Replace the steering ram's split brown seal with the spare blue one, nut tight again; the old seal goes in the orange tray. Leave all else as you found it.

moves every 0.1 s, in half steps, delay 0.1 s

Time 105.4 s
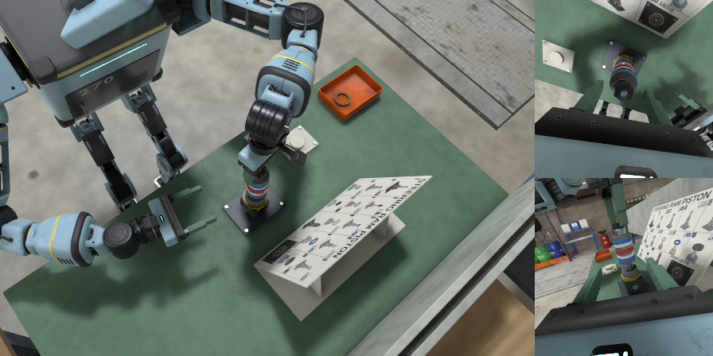C563 R483752358588500547547500412076e357754338 L512738373500600501434501425069e535694446

L499448504500500502500
L499430514
L503428535e505464525
L507444571e519462561
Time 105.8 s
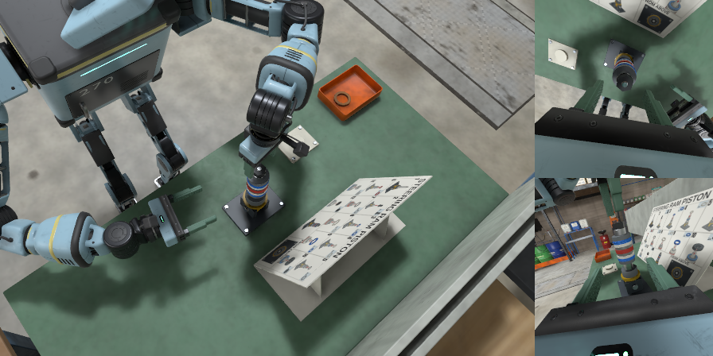C563 R483752357588500547547500412076e357754338 L512726375500600501434500425069e535688448

L510462596e528466587
L509474600e525482592
L508480585e518492575
L504488562e512498555
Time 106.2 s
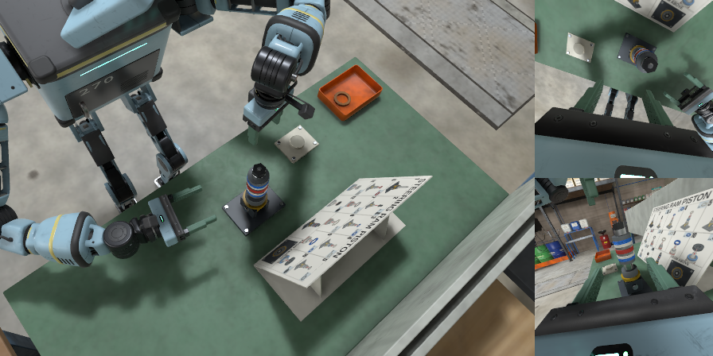C563 R483752358588500547547500412076e357754338 L514718394500600500435500424069e540683466

L503490539
hold
L501500504500500500500
hold
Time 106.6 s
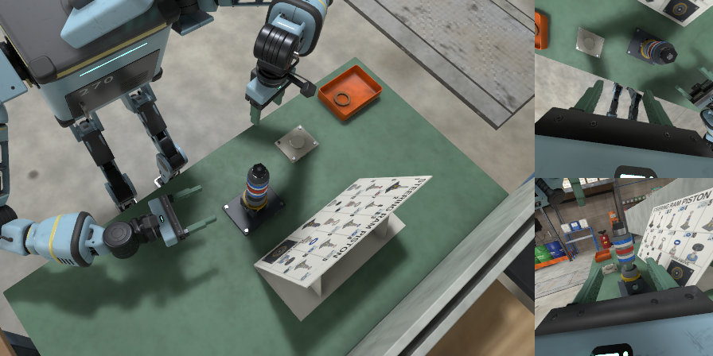C563 R483752358588500547547500412076e357754338 L515717401500600501435500424069e541683471

hold
hold
hold
hold
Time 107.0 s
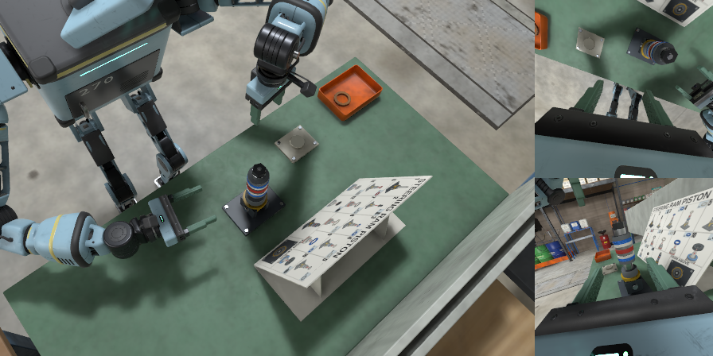C563 R483752358588500547547500412076e357754338 L515717401500600500434500424069e541683471

hold
hold
hold
hold
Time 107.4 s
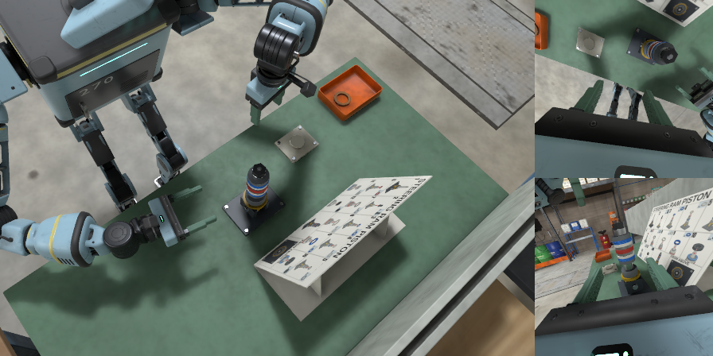C563 R483752358588500547547500412076e357754338 L515717401500600500434500424069e541683471

done
